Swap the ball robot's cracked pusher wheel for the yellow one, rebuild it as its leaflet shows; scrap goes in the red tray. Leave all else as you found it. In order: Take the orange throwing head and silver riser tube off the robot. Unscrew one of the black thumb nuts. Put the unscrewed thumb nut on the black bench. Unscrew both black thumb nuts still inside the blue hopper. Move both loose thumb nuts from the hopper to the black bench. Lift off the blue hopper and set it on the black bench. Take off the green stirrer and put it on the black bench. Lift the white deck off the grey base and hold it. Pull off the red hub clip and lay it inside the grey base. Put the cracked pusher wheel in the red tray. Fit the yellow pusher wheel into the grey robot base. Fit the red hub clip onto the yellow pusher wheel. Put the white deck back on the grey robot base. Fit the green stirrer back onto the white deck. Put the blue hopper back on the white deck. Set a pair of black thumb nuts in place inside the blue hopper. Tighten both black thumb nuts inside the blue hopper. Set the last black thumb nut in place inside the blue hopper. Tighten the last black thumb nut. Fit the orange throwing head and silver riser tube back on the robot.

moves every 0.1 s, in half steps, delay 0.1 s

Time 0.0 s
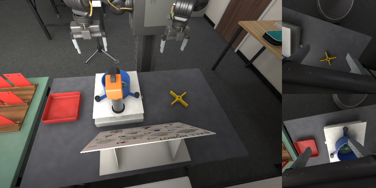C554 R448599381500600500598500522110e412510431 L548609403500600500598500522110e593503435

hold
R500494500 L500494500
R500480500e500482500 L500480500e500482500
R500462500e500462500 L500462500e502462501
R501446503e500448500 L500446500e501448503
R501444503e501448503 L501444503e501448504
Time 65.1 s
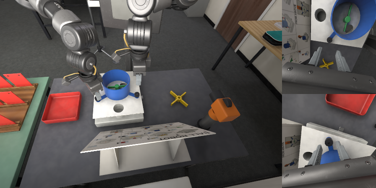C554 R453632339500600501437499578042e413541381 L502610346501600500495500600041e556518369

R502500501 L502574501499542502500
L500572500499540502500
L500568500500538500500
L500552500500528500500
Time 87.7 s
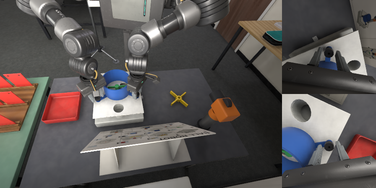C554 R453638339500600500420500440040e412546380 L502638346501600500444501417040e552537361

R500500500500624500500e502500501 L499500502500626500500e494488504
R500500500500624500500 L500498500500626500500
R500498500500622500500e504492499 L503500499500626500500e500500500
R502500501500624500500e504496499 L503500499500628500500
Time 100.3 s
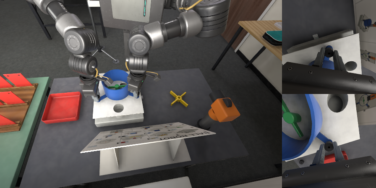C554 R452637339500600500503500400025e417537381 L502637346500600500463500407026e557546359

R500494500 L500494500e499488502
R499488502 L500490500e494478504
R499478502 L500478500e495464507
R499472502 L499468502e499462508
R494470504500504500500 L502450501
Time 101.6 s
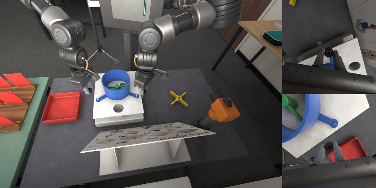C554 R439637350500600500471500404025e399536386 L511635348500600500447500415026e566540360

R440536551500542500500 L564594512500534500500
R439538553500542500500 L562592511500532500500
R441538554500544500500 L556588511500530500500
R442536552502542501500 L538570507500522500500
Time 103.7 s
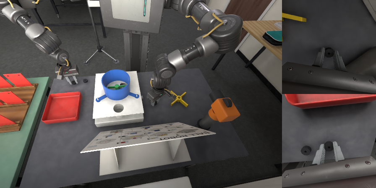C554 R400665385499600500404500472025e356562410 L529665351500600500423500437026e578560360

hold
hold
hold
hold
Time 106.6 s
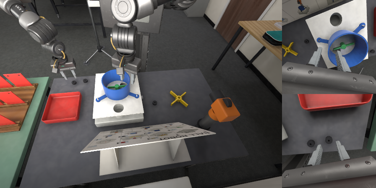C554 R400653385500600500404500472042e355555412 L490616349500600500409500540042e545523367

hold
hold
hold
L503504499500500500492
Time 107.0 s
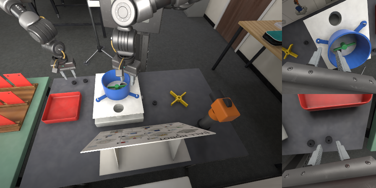C554 R400653385500600500404500472042e355555412 L490618350500600500410500543042e545524366

L500506500
L500514500499498502500
L500520500
L502530501
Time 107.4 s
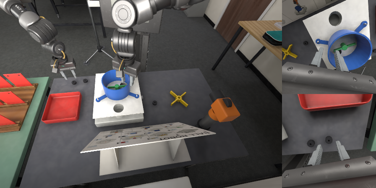C554 R400653385500600500404500472042e355555412 L490620350500600500409500542034e545525366

L502534501
L500538500
L500536500e489518494
L500528500
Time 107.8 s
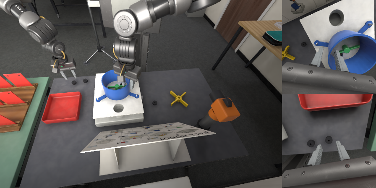C554 R400653385500600500404500472042e355555412 L490626350499600500409499542034e545529364

L500518500
L500508500
hold
hold
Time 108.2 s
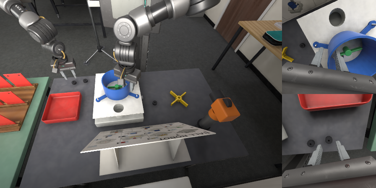C554 R400653385500600500404500472042e355555412 L490630350499600500409499542034e544531363

L500500500500500500466
hold
hold
hold
hold
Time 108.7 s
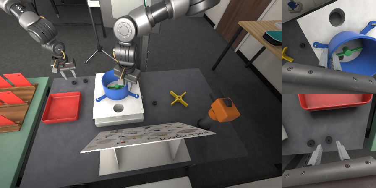C554 R400653385500600500404500472042e355555412 L490630350499600500409499542003e544531363

hold
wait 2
R510494497500506500500 L499496502
R522488493500512500500 L499492502
R541478485500522500500 L500484500
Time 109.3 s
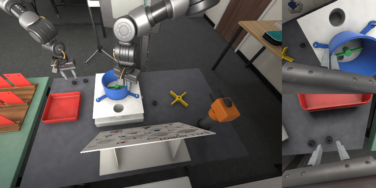C554 R401653385500600500403500474042e355555412 L490629350500600500409500542002e544531364

R558472480500530500500 L502476501
R571464474500538500500e553472451 L502468501
R577462472500540500500 L504460501
R577460472500540500500 L509452505500502500500
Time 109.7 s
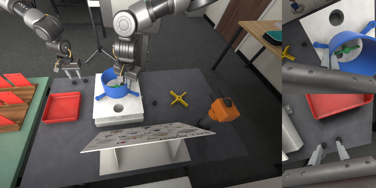C554 R412647381500600500400500494042e362552405 L490625350500600500409500542002e545529364

R577460472500542500500 L519448513500506500500
R576460471500542500500 L546462533500518500500
R575462473500542500500 L574478549500528500500
R579462474500540500500e567466464 L595490562502536501500
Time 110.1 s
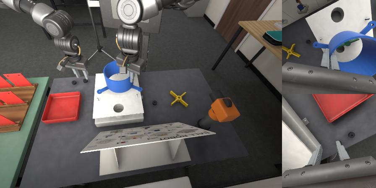C554 R426640375500600501402500521042e374547396 L496617353500600499413500549002e550522367

R577460472500540500500e574452469 L602496565502540501500
R578460470498542499500e577450472 L605496570502542501500
R576462471498542499500 L603498570500540500500
R575462473500542500500 L596504565500540500500
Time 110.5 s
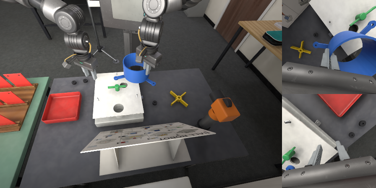C554 R441633370500600500412500547042e387539390 L515616366500600499428500570002e568518369

R575460473500542500500 L588516558501540498500e576502518
R577460472500542500500e577464486 L571532546503540499500e556516509
R577462472500542500500e580460490 L553548535503540499500e535532495
R576462471500542500500e579466491 L533570522502542501500e515558480
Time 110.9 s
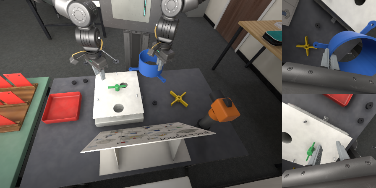C554 R456625364500600500428500569042e401534386 L531620376500600499449501586002e583519372

R573464472500542500500 L518586510502542501500e500572468
R566474474498540499500 L503598503502540501500
R558486478498540499500e559492495 L499600502500538500500
R546508482500540500500e553500495 L500594500499534497500
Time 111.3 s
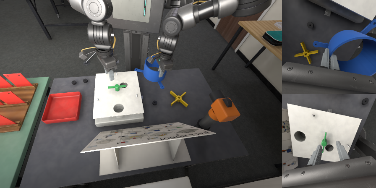C554 R468619360500600500447500585042e415529384 L534634378499600500471499596002e585531367

R532524486500542500500e541510493 L500580500500528500500
R519544494500540500500 L500562500502518501500
R510554497499536497500 L500544500500510500500
R503548499499528497500 L498528499
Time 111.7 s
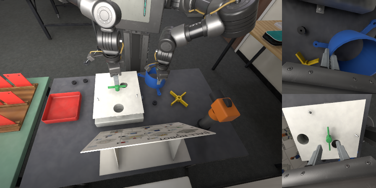C554 R475624357499600500474500597042e424532382 L534651378500600500491500600002e581546362

R498534499500520500500 L497516501e505526498
R497516501500510500500 L497506501499500502500
hold
hold
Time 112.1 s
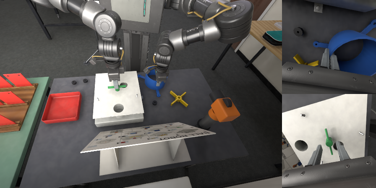C554 R475630357500600500486500599042e424538381 L534654378502600501492499600002e581550361

hold
hold
R500502500 L498500499
R500508500500498500500 L499498497497498501500
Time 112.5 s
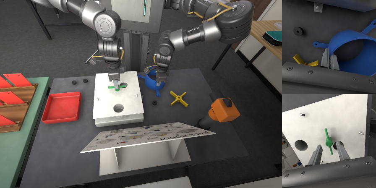C554 R475630357500600500485500599042e423538381 L534654378501600501492499600002e581551361

R499518502 L499496497496498499500
R499528502500496500500 L499496496495500496500
R497536501 L499500497497500497500
R498540499 L499504497
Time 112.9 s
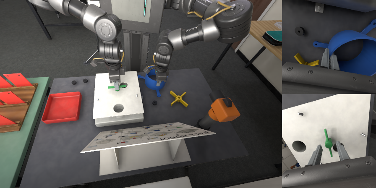C554 R475634357500600500484500599042e423540380 L534654378503600499492501600002e579550361

R500536500 L500506500
R502524501 L500506500
R502512501
hold
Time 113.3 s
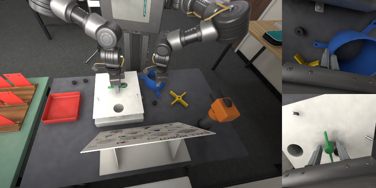C554 R475640357500600500484500599042e424545379 L534655377504600500491500600002e578550361

hold
L500502500
hold
L500498500500500500500
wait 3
R500498500499502502460 L500500500500500500540
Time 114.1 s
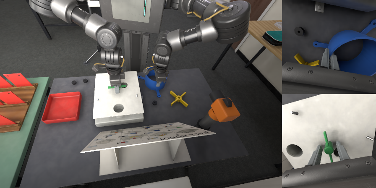C554 R475640357500600500483500599042e424545379 L534655377504600500491500600002e578550361

R500498500499504502460 L500500500500500500540
R500500500499504502461 L500500500500500500540
R500500500500502500500 L499500502500500500540
L499500502500500500540
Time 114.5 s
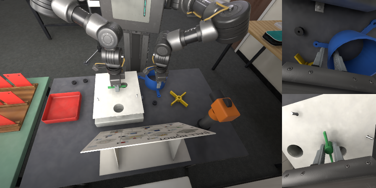C554 R475640357499600500485500599023e424545379 L534655377504600500491500600035e578550361

L500500500500500500540
R500496500 L500494500497500501540
R500490500 L500482500497500501540
R500476500 L500462500497500501527
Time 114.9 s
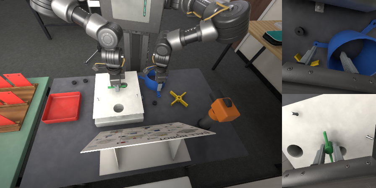C554 R475640357499600500485500599023e424545379 L534654377504600499491501600078e578550361

R500464500 L499444502
R500454500 L494434504
R497462501 L486436504
R489470502 L466446501
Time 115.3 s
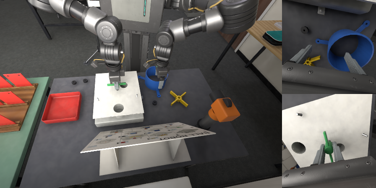C554 R475634357500600499485500599023e424542380 L533644378504600498491502600098e579543362

R475480506 L446460503501498503500e451462502
R444496515 L420474506e424472495
R414508523 L402486508499496502500e406484491
R392518530 L387494508499496502500e391494492
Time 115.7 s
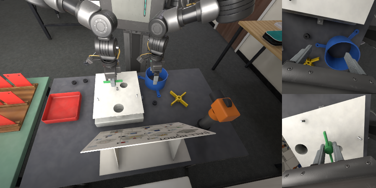C554 R469631358499600500485500599023e419538381 L522637378502600499490501600098e572535363

R384522530 L383498508501496503500
R383522532500502500500 L383498508501496504500
R385522532e395506535 L385498509
R387520533e401506540 L392498507499496504500
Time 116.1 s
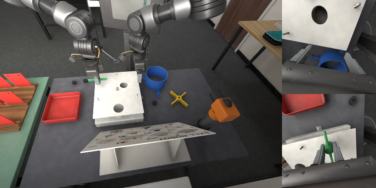C554 R449635363500600500486500599023e398540385 L503636380501600499488501599098e551534362

R385520532e401508546 L398498507
R388524531e405514549 L422500505
R393530528502502501500e413516550 L446500504499500502500
R411538524 L474500502
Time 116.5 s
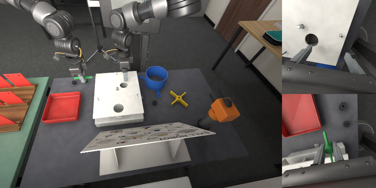C554 R425640370500600499486501599023e379542393 L483636381500600499486501599098e534536364

R430548518
R453564513
R472576507
R487578502
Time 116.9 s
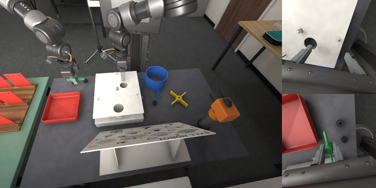C554 R413650374500600500487500599023e368548400 L481636381499600498486501599098e531536365

R496572501
R500558500
R502542501
R500524500
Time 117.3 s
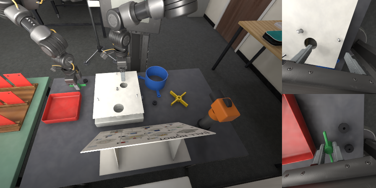C554 R412663374499600500487500599023e368558399 L481636381499600498486501599098e531536365

R500514500
R500506500
hold
hold
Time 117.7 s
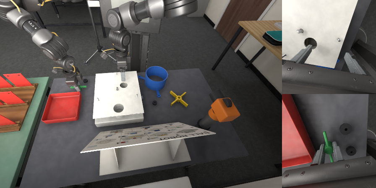C554 R412665374499600500487500599023e368561398 L481636381499600498486501599098e531536365

R500502500500500500522 L500504500502498501500
L500508500
L501518498503498499500
R500500500 L499524497
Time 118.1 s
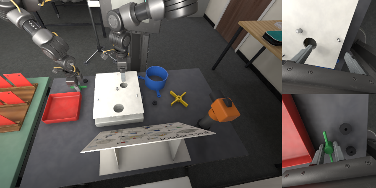C554 R412665374499600500487500599027e368561398 L481636381499600499485501599098e532537364

R500492500 L498532499
R502482501e500480500 L497536501
R502466501 L500530500500498500500
R502450501 L502522501
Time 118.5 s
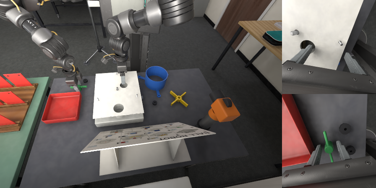C554 R412664374499600500487500599045e368560398 L480643381500600500485500599098e530541364

R500442500
R500442500
R499456502
R500470500 L500500500
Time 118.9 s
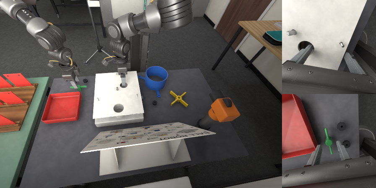C554 R412653374499600500487500599045e367553400 L481645381500600500484500599098e530544363

R500486500
R500494500
hold
hold
L499500502500500500460
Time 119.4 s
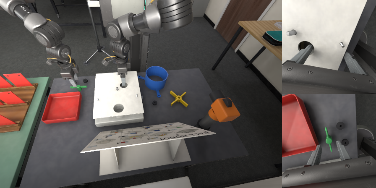C554 R412650374499600500487500599045e367550400 L481645381500600500484500599098e530544363

L500500500500500500460
L500500500500500500460
L500500500500500500460
L500500500500500500490
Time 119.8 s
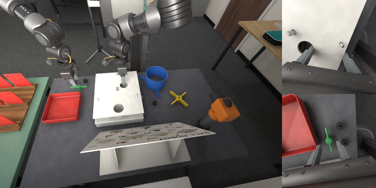C554 R412650374499600500487500599045e367550400 L480645381500600500484500599082e530544363

L500500500500500500490
L500500500500500500490
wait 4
L500496500
L500492500
L500486500
L500480500
L500476500
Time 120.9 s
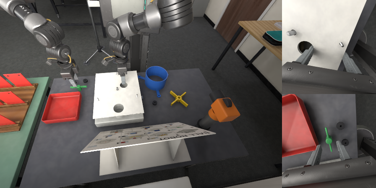C554 R412651374499600500487500599045e367550400 L480644381500600501484499599082e530543363

L500472500
L500468500
L501462498
L501444498496500501500
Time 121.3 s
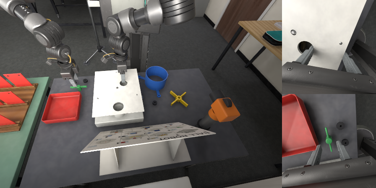C554 R412651374499600500487500599045e367550400 L480640381500600501484499599082e531540364

R502498501 L503424499
R514494496 L510410497e526430517
R532490492 L523410493497498501500e540428518
R562480486 L546418489497496501500e563436513
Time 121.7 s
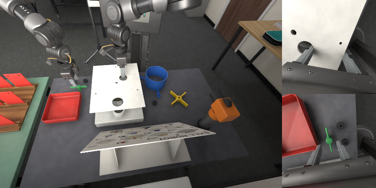C554 R412650374499600500487500599045e367550400 L481627381500600501484499599082e534530366

R588472478 L569430479497494501500e583446510
R607464472500498500500 L594442473497492501500e602456510
R612464471 L608452470497490501500e617466511
R616462470 L616456470498488499500e626470516
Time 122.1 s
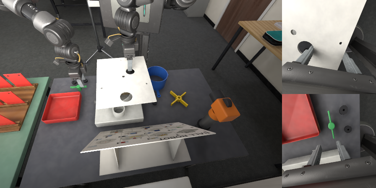C554 R426646370499600500487500599045e379547392 L492614378499600501481499598082e549520368

R614464472 L614456470496488499500e621476523
R614462470 L614456470496488499500e619478530
R614464472499498497500 L614456470496488499500e618482539
R614462472 L615456468498488499500e616484544
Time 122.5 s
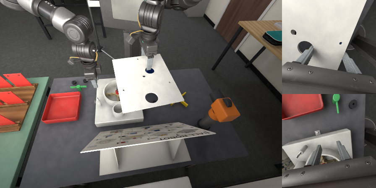C554 R448639364499600500486500599045e398543384 L514606372499600501473499596082e573516371

R611466473 L617458468498488499500e607476558
R595478476 L615456468496488499500e598470566
R577498480 L614456470496488499500e591478567
R546522489 L614454470496488499500e582480569
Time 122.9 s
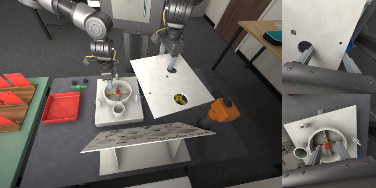C554 R469633358500600500485500599045e416540381 L536598366499600501466498594082e594512381

R521540495 L613456467496488499500e572482567
R504540499 L609458468496488499500e561486561
R500528500 L601460471496488499500e553498550
R500514500 L580466477e536498538
